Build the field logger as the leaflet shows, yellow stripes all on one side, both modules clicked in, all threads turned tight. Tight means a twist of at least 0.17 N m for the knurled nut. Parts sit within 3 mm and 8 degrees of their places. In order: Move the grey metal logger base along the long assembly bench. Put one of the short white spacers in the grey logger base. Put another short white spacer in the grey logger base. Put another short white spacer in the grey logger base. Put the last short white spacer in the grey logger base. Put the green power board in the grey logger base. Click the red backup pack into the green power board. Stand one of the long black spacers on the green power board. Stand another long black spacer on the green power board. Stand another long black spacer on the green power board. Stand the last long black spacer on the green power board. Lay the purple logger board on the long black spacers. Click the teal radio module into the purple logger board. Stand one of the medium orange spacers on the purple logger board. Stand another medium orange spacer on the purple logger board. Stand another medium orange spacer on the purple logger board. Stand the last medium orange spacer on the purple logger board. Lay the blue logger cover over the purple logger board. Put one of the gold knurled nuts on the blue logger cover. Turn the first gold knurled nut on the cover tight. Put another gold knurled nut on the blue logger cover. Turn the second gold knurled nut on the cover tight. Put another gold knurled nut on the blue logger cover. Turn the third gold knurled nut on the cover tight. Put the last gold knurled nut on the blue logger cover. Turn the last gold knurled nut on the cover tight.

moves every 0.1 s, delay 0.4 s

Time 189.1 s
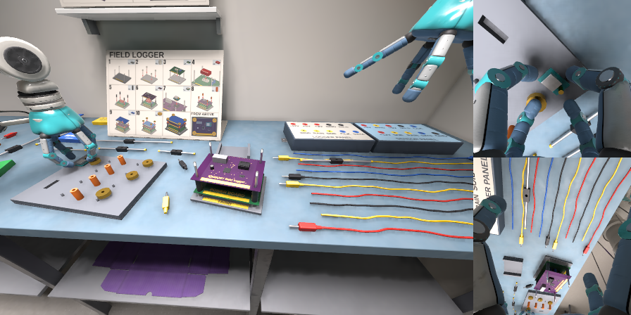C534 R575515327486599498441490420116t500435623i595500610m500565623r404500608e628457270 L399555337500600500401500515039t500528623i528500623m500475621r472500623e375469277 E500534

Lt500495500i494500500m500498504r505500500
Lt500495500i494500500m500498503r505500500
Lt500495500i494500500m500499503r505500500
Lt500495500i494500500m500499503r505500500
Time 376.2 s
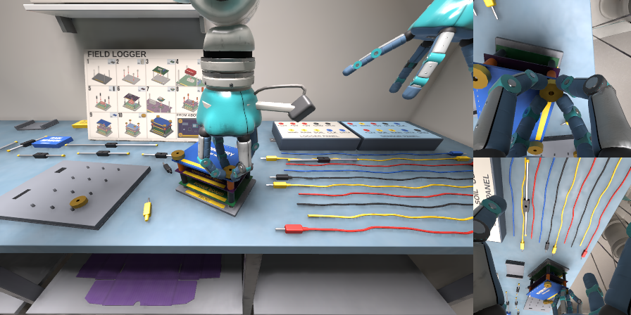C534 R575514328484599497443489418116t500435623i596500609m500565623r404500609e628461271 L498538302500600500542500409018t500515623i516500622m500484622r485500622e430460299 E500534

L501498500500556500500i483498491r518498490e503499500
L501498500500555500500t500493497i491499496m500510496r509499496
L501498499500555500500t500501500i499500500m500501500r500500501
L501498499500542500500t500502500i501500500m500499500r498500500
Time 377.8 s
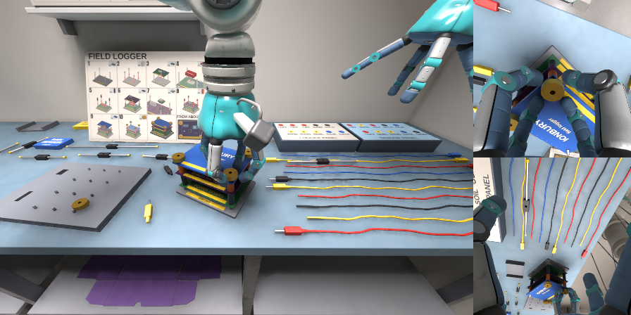C534 R575516328484599497443489418116t500435623i596500609m500565623r404500609e628462271 L498539302500600500466500406031t500523623i522500623m500478623r478500623e430462299 E500534

L499499498500445499500
L500499499500444500500
L500499499500445500500
L500499499501445500500e503496500
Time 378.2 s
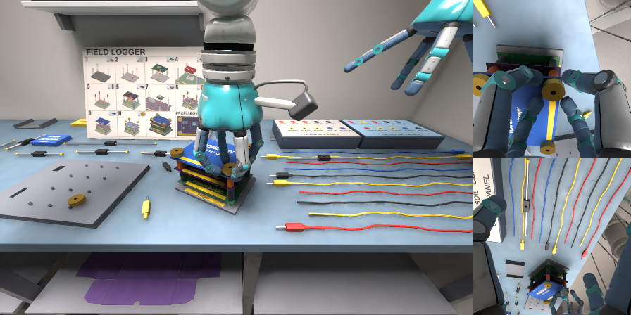C534 R575513328484599498443489418116t500435623i596500609m500565623r404500609e628461271 L498537302499600500548500412032t500523623i522500623m500477623r478500623e430458299 E500534

L500499499501445500500
L500499499500445500500
L500499499500445500500e502495499
L500498500500444500500
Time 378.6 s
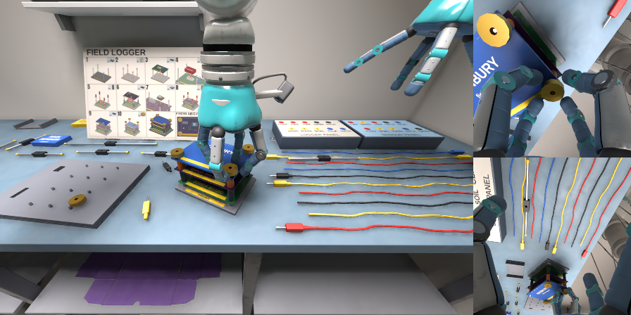C534 R575513328484599497443489418116t500435623i596500609m500565623r404500609e628461271 L498537302500600499597500477032t500523623i522500623m500477623r478500623e430458299 E500534

L500498499500444500500
L500498499501445500500
L500499499501445500500
L500499499500445500500
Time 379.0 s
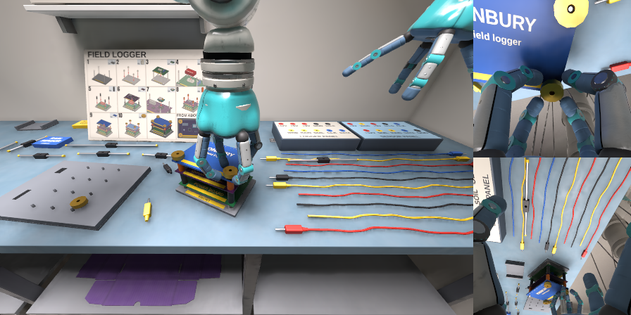C534 R575514328484599497443489418116t500435623i596500609m500565623r404500609e628461271 L498538302500600500582500557032t500523623i522500623m500477623r478500623e431457298 E500534

L500499499500444500500
L499499499500444500500
L499498499500445500500
L500498499500445500500t500492500i493500500m500507500r507500500e504492499
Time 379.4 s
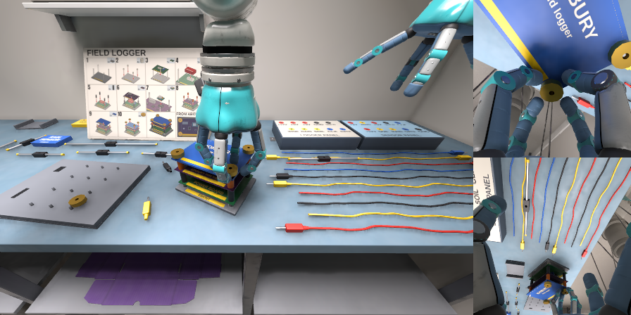C534 R575513328484599498443489418116t500435623i596500609m500565623r404500609e628461271 L498537302500600500512500599032t500523623i522500623m500477623r478500623e431455298 E500534

L500499499500444500500t500498499i498500499m500502499r502500499
L500499499501457500500t500493498i491500497m500509497r509500497
L500499499500480500500t500495500i496500500m500504500r504500500
L500498500500495500500t500497501i502500501m500498501r498500501
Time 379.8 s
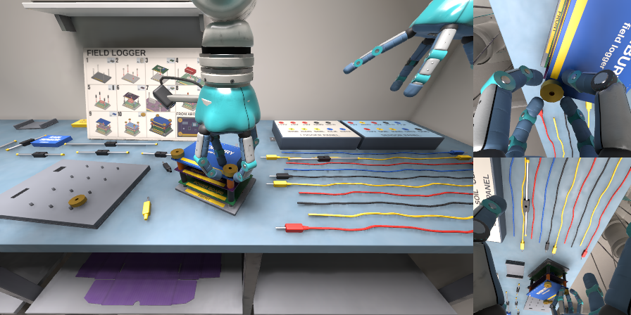C534 R575513328484599497443489418116t500435623i596500609m500565623r404500609e628461271 L497537302500600500434500575032t500523623i522500623m500477623r478500623e432454298 E500534

Lt500499499i498500499m500502499r503500499
Lt500495495i489500494m500511494r511500494
L500499499500513500500t500490493i482500490m500518490r517500491
L500499499500535500500t500489494i482500491m500518491
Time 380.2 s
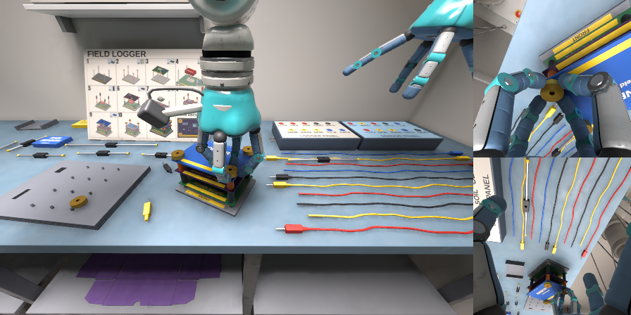C534 R575514328484599497443489418116t500435623i596500609m500565623r404500609e628461271 L498538302500600500403500524022t500517622i518500622m500482622r482500622e433452298 E500534

L500498499500550500500t500491496i484500492m500516492
L500498499500555500500
L500498499500555500500
L500498499500556500500
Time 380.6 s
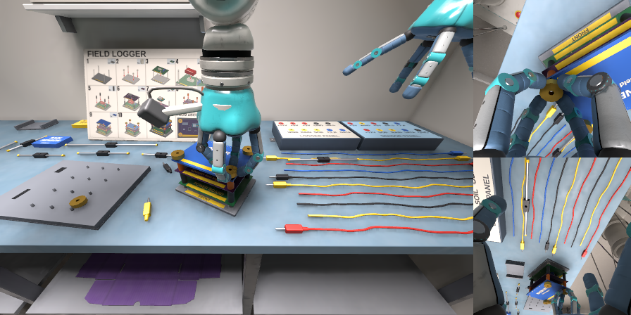C534 R575514328484599497443489418116t500435623i596500609m500565623r404500609e628461271 L498538302500600500405500531020t500516621i517500621m500483621r483500622e433452298 E500534

L500498499500555500500t500491495
L500498499500555500500
L500498499500556500500
L500498499500556500500
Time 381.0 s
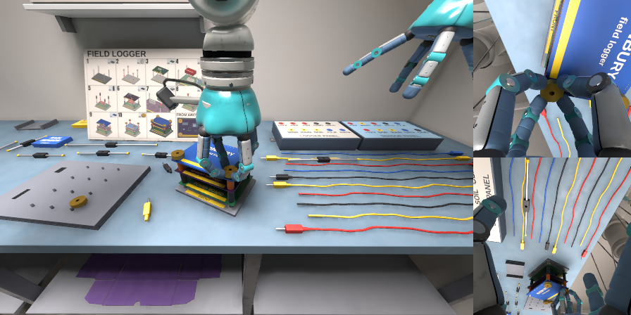C534 R575514328484599497443489418116t500435623i596500609m500565623r404500609e628461271 L498538302500600500456500590019t500516621i516500621m500483621r484500621e432455298 E500534

L500498499500555500500
L500498499500555500500e501500500
L500498499500556500500
L500498499500556500500
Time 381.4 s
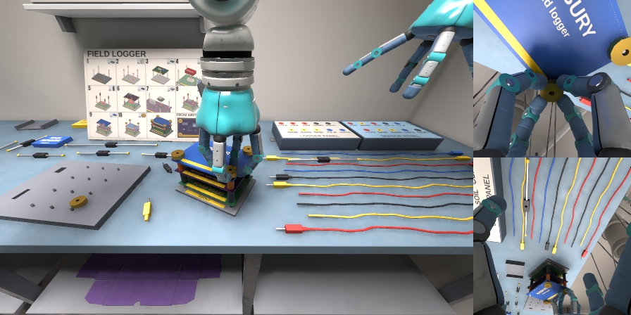C534 R575514328484599497443489418116t500435623i596500609m500565623r404500609e628461271 L498538302500600500538500593019t500516621i516500621m500483621r484500621e431457298 E500534

L500498499500555500500
L500498499500555500500
L500498499500556500500
L500498500500556500500
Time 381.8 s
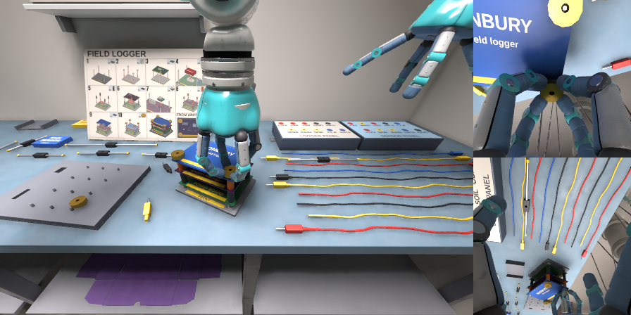C534 R575514328484599497443489418116t500435623i596500609m500565623r404500609e628461271 L498538302500600500594500533019t500516621i516500621m500483621r484500621e431458298 E500534

L500498500500555500500
L500498500500555500500
L500498500500555500500
L500498499500556500500i484499491m501515492r514499493
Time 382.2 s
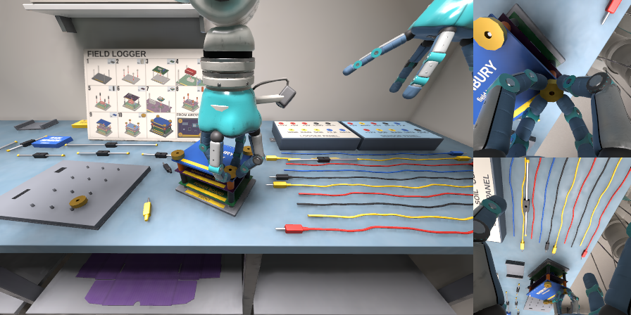C534 R575514328484599497443489418116t500435623i596500609m500565623r404500609e628461271 L498538302500600500588500452019t500516621i516500621m500483621r484500621e430459299 E500534

L500498499500556500500e501499500
L500498499500555500500
L500498499500555500500
L500498499500556500500
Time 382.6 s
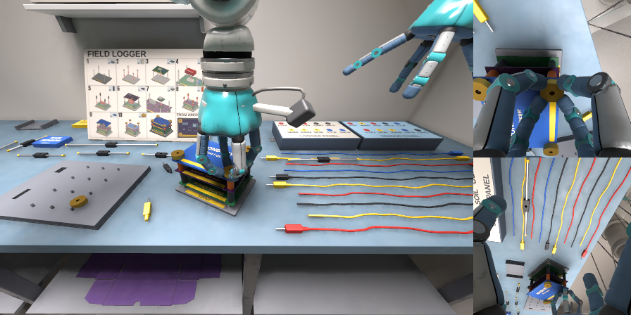C534 R575514328484599497443489418116t500435623i596500609m500565623r404500609e628461271 L498538302500600500523500403019t500516621i516500621m500484621r484500621e429461299 E500534

L500498500500556501500t500495498i492500496m500508496r507500497
L500498499500556501500t500501500i499500500m500501500r501500500
L500498499500542500500t500502500i501500500m500499500r498500500
L500498499500520500500t500502500i502500500m500498500r498500500
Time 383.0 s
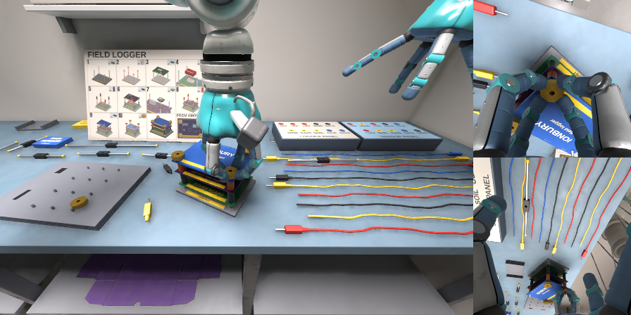C534 R575515328484599497443489418116t500435623i596500609m500565623r404500609e628462271 L498539302500600500442500418019t500516621i516500621m500484621r484500621e429462299 E500534

L500499499500492500500
L500499499500466500500
L500499499500450500500e502498500
L500498499500445500500
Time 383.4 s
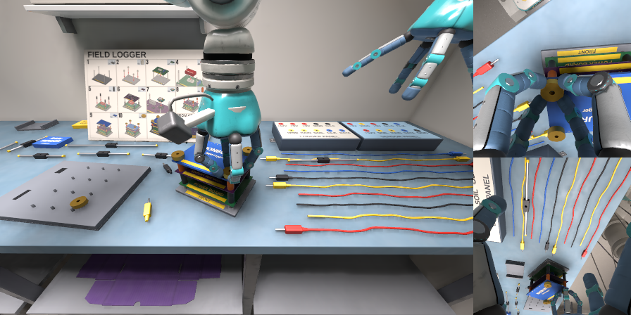C534 R575515328484599497443489418116t500435623i596500609m500565623r404500609e628461271 L498539302500600500402500481022t500518622i517500622m500483622r482500622e429462299 E500534

L500498499501445500500t500501500i501500500r499500500
L500499499501445500500t500502501i502500501m500498501r498500501
L500499499500445500500t500503501i503500501m500497501r497500501e501497499
Re499501501 L500498500500444500500
